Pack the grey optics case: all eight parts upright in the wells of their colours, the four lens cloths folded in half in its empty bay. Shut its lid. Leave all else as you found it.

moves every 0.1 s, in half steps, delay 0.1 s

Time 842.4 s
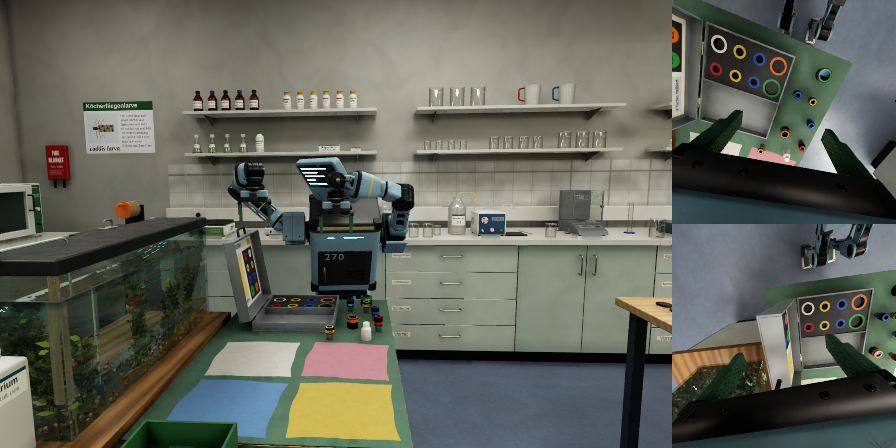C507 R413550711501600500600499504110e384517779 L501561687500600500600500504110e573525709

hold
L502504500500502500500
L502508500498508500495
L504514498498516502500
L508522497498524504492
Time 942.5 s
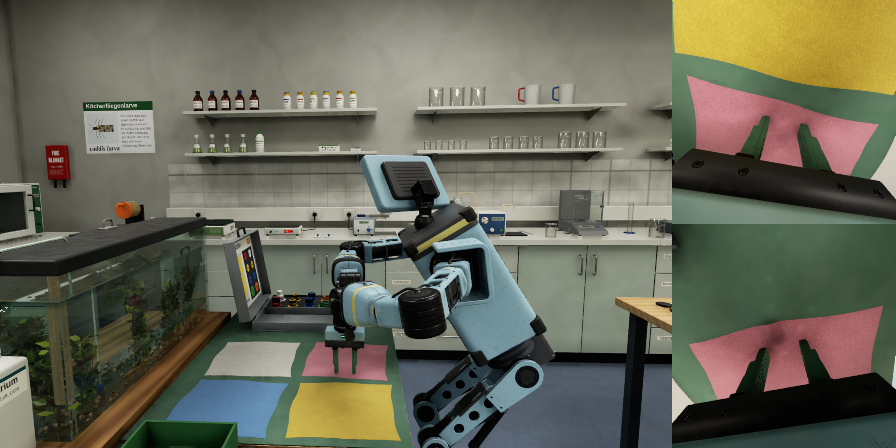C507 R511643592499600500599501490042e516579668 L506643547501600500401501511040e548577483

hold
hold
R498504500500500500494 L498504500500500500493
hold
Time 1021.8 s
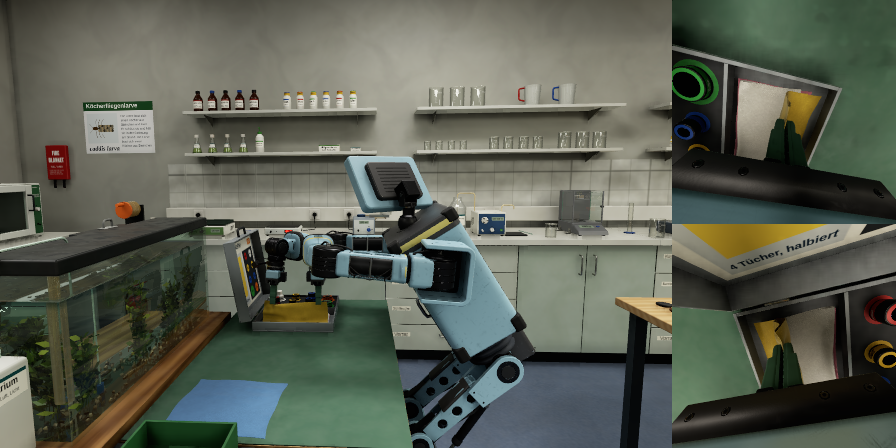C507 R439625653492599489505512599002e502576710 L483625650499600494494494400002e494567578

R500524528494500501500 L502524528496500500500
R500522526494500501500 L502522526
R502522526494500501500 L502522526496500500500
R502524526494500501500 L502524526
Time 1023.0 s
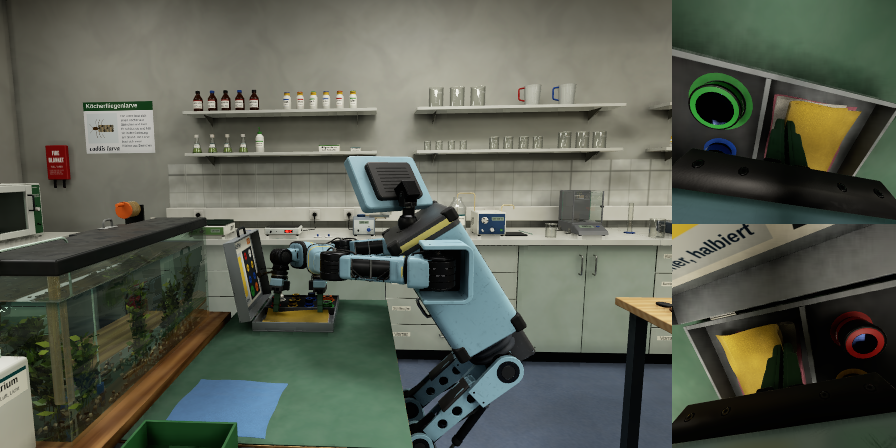C507 R440637668491597479505521598002e508584724 L484636665499599488494488401002e499574596

hold
hold
R500500500500500500506 L500502500504500500506
R500502500500500500512 L500502502506500499512
hold
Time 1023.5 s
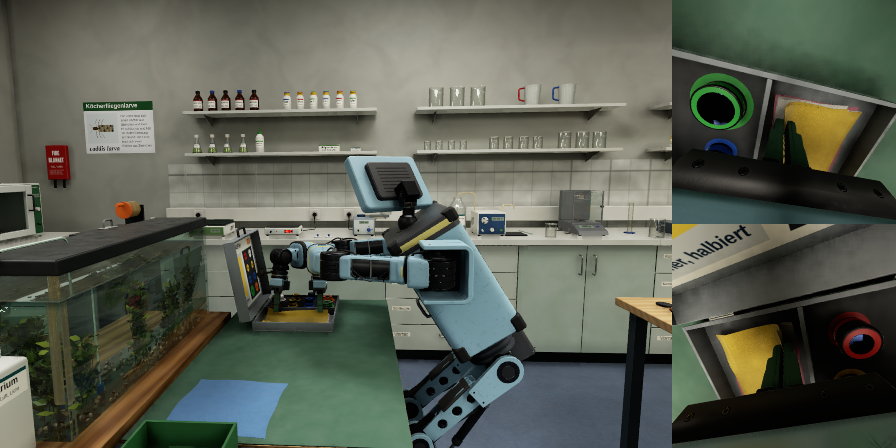C507 R440637668492597479505521598009e508584724 L484637665499599490494490401012e499574595

R500500502 L500498502502500500500
R501492506 L500492504
R501482508500500500504 L501484506500500500504
R501474508 L501474508
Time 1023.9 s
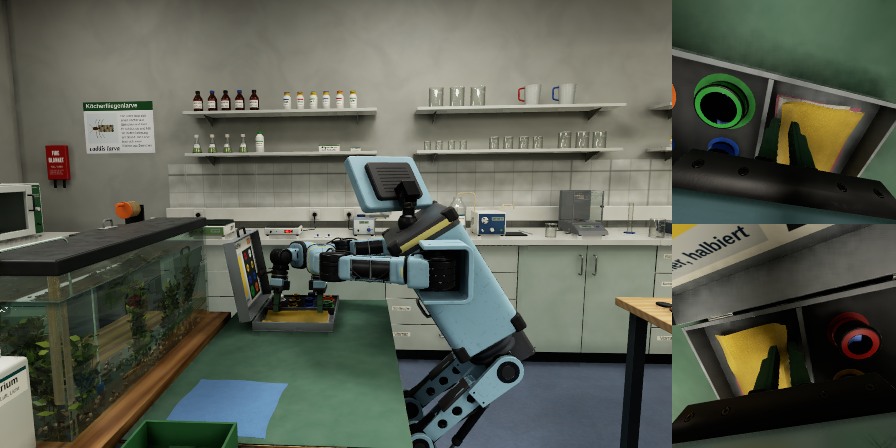C507 R440636669492598479505521598018e508584724 L484635665499600491494491401018e499573595

R502468506500500500504e501478508 L501468508500502500504e502496506
R504460496504504504500 L503460492504504504500
R507454483509508507506 L506454471509506507506
R508446471513510509500 L502444456511508511500
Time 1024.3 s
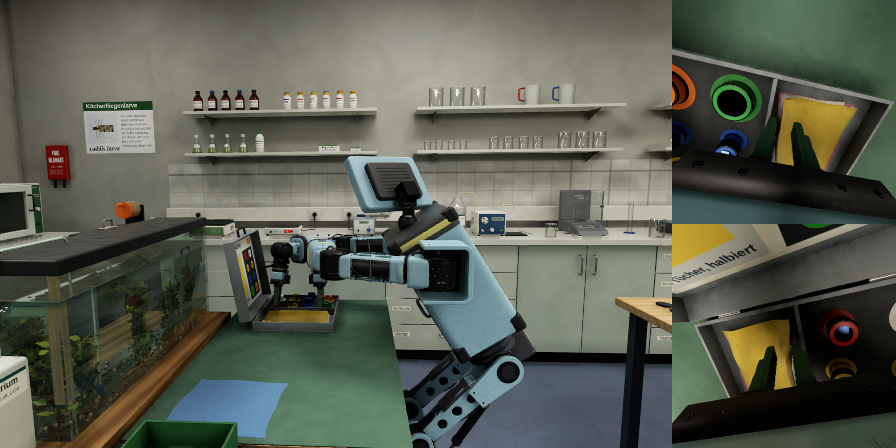C507 R440628669489598482507519598028e508578725 L485628665497600493492493401028e497570590

R507442469513514509503 L502442452511514511503
R504450478510522505500 L494450448509522507500
R501462486508528499500 L485462445504528504500
R497476492505530494500 L479476446500530500500
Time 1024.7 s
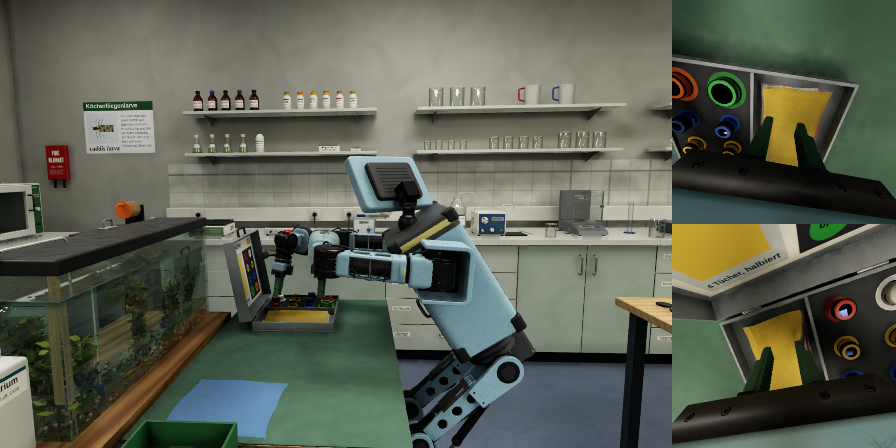C507 R442616663482598492520511597031e506572721 L484616654489599502479500402031e493565574

R498482496503532492503 L478482450498532498503
R498486498503532492500 L478484452498532498500e498494450
R498486498501532494500 L478486452498532498500e500490450
R498486496501532494500 L478486452498532498500
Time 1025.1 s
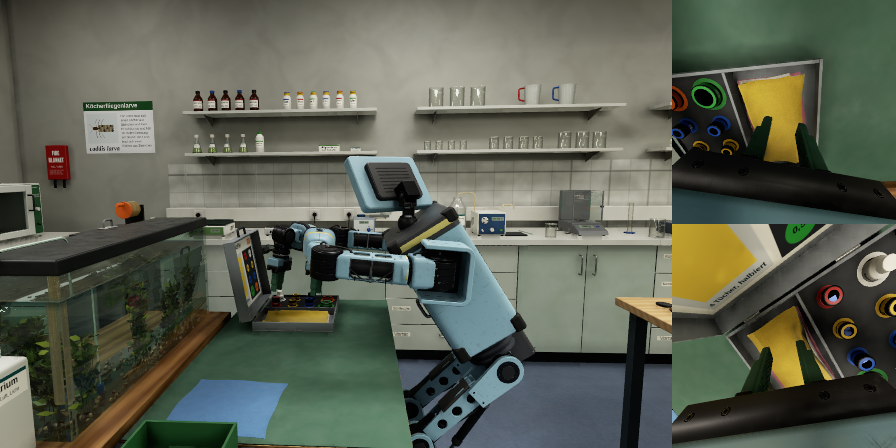C507 R441612662487599499543507590034e504569716 L479612643491599504456499410034e493564563

R498486498501532494503 L478486452498532498503
R498488496501530494500e494484478 L476486454500532498500
R500490496501532494500e494484478 L474490456498532498500
R502490496501532494500 L473492460498532498500
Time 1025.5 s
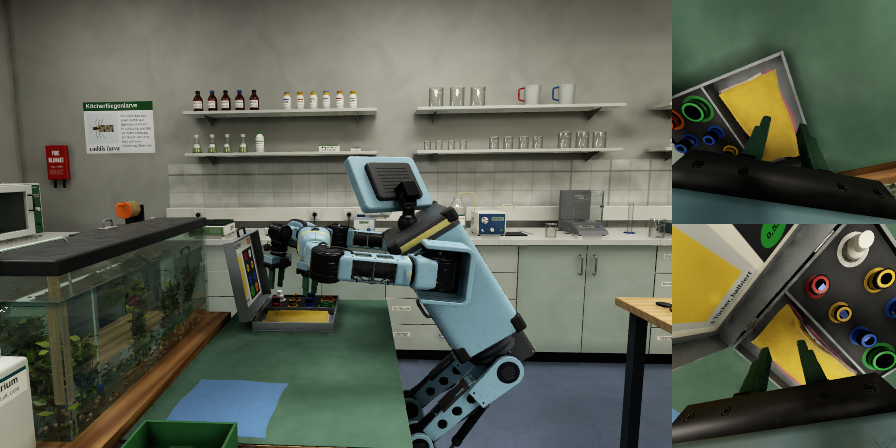C507 R441610662491600503564504577037e503566711 L474609632494600505435500424037e493564554

R504494496499532494500 L471492464498532500500
R505498494498532496500 L467496467498532500500
R507500491498532496500 L465498471496532498500
R509500491498532496500 L464502473496532498500
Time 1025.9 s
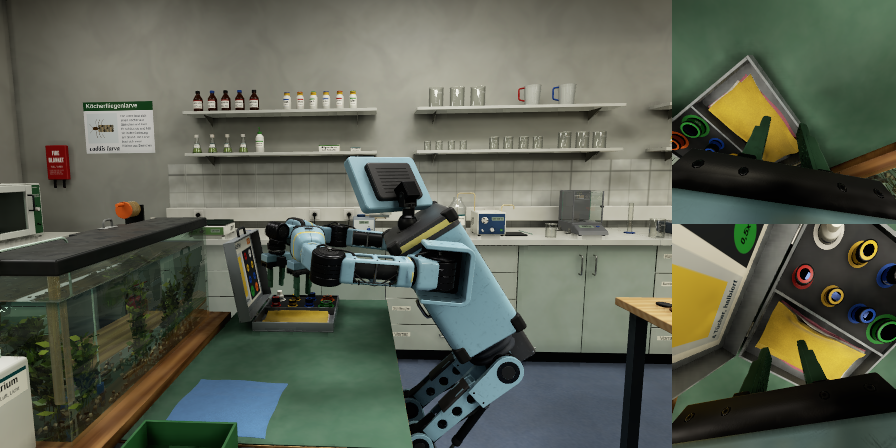C507 R442608660495600504581502559037e502566708 L468608624496600505419499442037e494565549

R511502491498532498500 L464502475498534500500
R511504491498532498500 L462502475498532500500
R511504491498532498500 L462504477496532500500e502496498
R511504491498532498500 L462504477496532500500
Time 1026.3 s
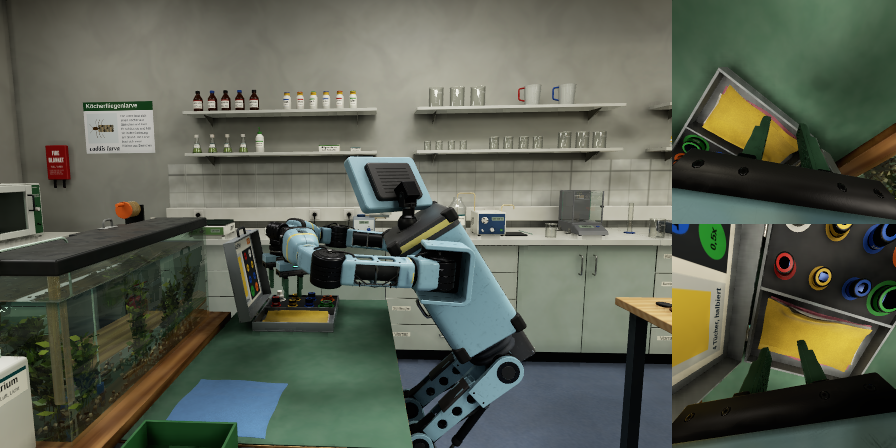C507 R444609658498600503593501537037e502567708 L459608619498600504407499464037e494565548

R511502491496532498500 L462504477496532500500
R511504489496532498500 L462506475496532498500
R511504489498532498500 L462504477498532498500
R509504491498530498500 L466502481498530500500
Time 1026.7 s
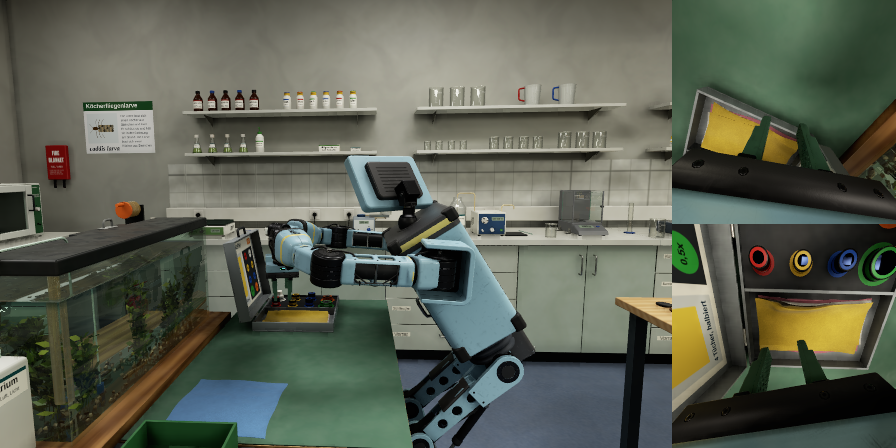C507 R446610656499600501599501513037e502568709 L451609613499600501401499488037e494565549

R507502493498524498500 L472502482498526500500
R506500496498516500500 L479502488498518500500
R504500498498510500500 L487502491498510500500
R502500500500506500500
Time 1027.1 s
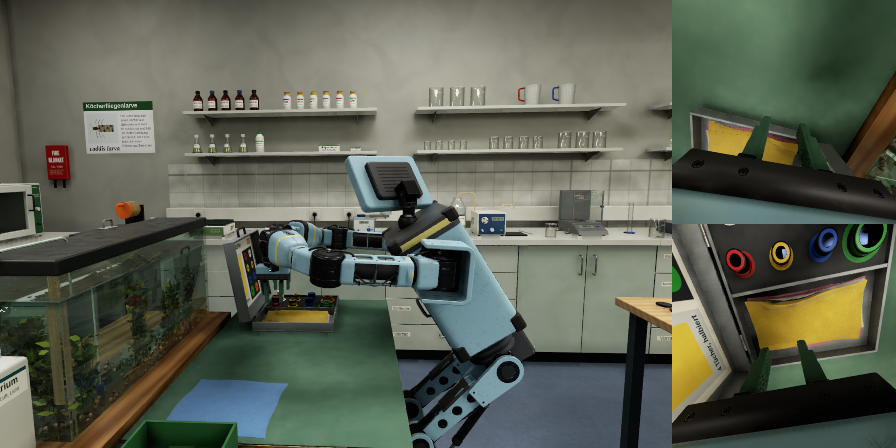C507 R448610655499600500600501497037e502569709 L446610610500600500400500505037e494565551

hold
R500500498 L500498500500500502500
hold
hold
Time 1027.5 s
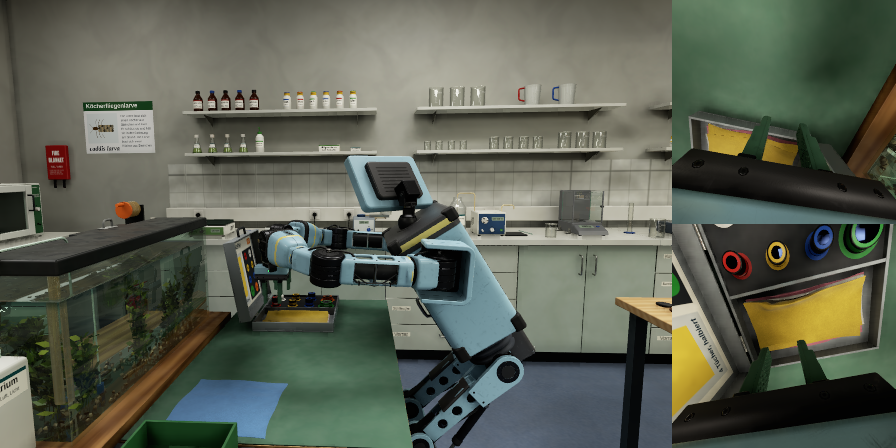C507 R448610654500600500600500495037e502569709 L445609610499600500400499506037e494565550

hold
B500502500
B500505500
B500509500
B500513500
